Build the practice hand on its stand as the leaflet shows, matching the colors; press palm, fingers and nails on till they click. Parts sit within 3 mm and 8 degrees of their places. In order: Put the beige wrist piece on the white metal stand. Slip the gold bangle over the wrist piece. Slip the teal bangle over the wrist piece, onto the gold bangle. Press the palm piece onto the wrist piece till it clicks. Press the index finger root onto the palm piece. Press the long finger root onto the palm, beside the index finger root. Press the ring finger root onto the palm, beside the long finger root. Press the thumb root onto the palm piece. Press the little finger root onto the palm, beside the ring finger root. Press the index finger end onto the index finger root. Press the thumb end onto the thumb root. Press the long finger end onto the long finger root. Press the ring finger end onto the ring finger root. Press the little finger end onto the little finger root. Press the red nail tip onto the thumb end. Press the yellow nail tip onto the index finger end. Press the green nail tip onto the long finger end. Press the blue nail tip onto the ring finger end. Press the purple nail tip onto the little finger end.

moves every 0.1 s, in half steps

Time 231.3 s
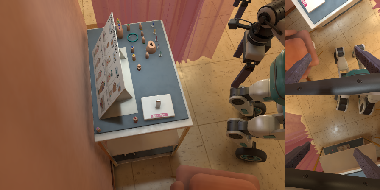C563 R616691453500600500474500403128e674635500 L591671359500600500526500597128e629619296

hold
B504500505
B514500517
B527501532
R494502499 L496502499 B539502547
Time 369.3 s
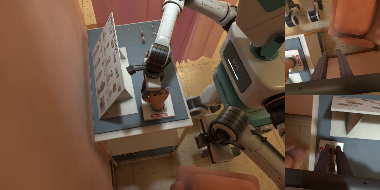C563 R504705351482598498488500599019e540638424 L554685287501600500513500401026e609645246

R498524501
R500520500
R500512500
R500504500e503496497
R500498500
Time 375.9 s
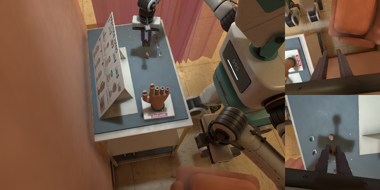C563 R508722434500600501401500514017e558660489 L554685287501600500513499401026e609646246

R519432407498554501500
R522430408500554500500
R522432408500554500500
R522432408498554501500
R524432408498554501500e485440431
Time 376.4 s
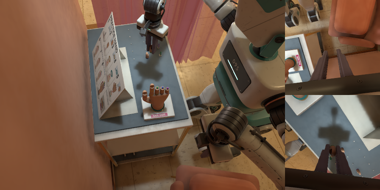C563 R514702408500600501421499561017e549646473 L554686287501600500513499401026e609645246

R523434406499554498500
R521436404500552500500
R518444401498552501500
R516450396498552501500
R507458390498550501500
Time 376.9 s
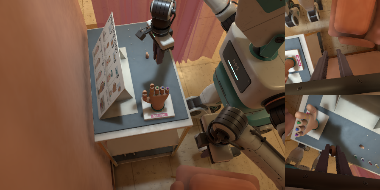C563 R520686380500600501461500592017e547631449 L554685287501600499513499401026e609646246

R499468389498546501500e505468391
R493480399498534501500
R492488412499520503500
R492496437
R494500462
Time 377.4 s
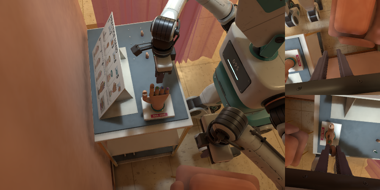C563 R519680355500600501487499599017e548627422 L554686287501600500513499401026e609645246

R497502484
hold
hold
hold
R498510501
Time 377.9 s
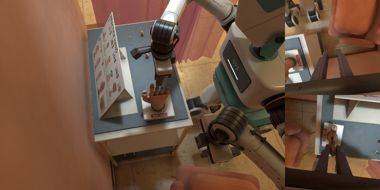C563 R518680353500600500487500599017e548628420 L554685287501600500513500401026e609645246

R499522503
R499534503
R498540501499500498500
R500534500
R500524500
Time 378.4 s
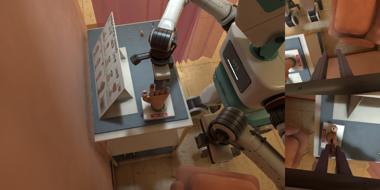C563 R518689353501600500487500599017e546630422 L554686287501600500513500401026e609645246

R500520500
R500520500
R500520500
R500522500
R500524500
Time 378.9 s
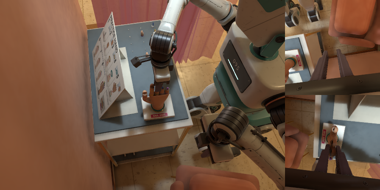C563 R518692353500600499487501599017e545631423 L554685287501600500513500401026e609645246

R500520500502500499500
R500512500
R501504502
R501498502
R500494500
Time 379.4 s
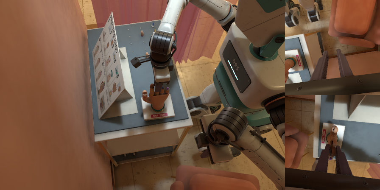C563 R518692353500600500487500599017e545631423 L554686287501600500513500401026e609646246

hold
hold
R501494502500500500510
L500500500
hold
hold
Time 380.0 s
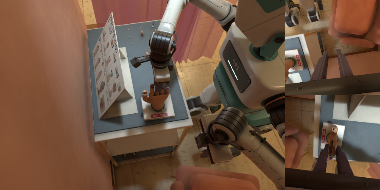C563 R518691353500600500487500599027e545631423 L554685287501600500513500401026e609645246

R500498500
hold
R500500500
R500488500
R501474502
